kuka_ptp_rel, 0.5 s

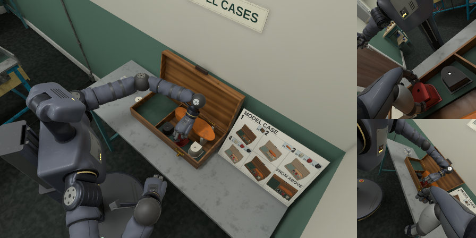R joints 121 91 -85 128 130 -84 -23, 310 -281 271, 0 0 -100, 34 94 0, 76, tips 15 1 125, 21 92 126, 4 93 126, -12 93 122, -27 92 108. L joints 88 15 -87 61 124 -98 -102, 528 36 105, 1 -3 -100, 87 49 -1, 51, tips 15 -13 124, 23 -79 126, 7 -78 126, -10 -40 64, -21 -39 58. Torso joints 604. Base. Camera 321 -561 1122, 18 56 -81, 95 -30 0

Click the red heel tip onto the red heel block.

R: PTP_REL {A1 0.01, A2 -0.02, A3 0.01, A4 -0.09, A5 0.03, A6 -0.06, A7 -0.04}
L: PTP_REL {A1 -0.61, A2 0.53, A3 0.32, A4 0.55, A5 -0.25, A6 0.75, A7 -0.57}
L: GRIP(48.4)
L: SET_thumb({thumb_x 1.0, thumb_y -0.2, thumb_z 0.1})
